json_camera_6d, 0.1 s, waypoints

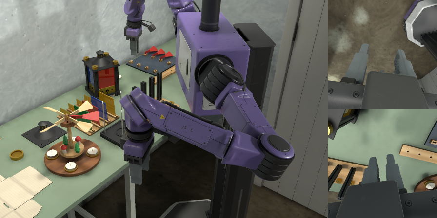R -136 -270 1833, -3 84 55, 23 -52 82, 16. L -63 168 1041, -2 83 55, 29 -52 80, 46. Base. Camera 986, 2 -83 -55
{"right": {"position": [-0.136, -0.270, 1.833], "rotation": [-0.973, -0.152, 0.176, 0.230, -0.525, 0.820], "gripper": 0.016}, "left": {"position": [-0.063, 0.168, 1.041], "rotation": [-0.957, -0.174, 0.234, 0.291, -0.525, 0.800], "gripper": 0.046}, "base": [0.000, 0.000, 0.000]}

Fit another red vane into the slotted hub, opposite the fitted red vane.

{"right": {"position": [-0.091, -0.316, 1.921], "rotation": [-0.622, -0.448, 0.643, 0.783, -0.329, 0.528], "gripper": 0.016}, "left": {"position": [-0.063, 0.168, 1.041], "rotation": [-0.961, -0.169, 0.220, 0.276, -0.530, 0.802], "gripper": 0.046}, "base": [0.000, 0.000, 0.001]}
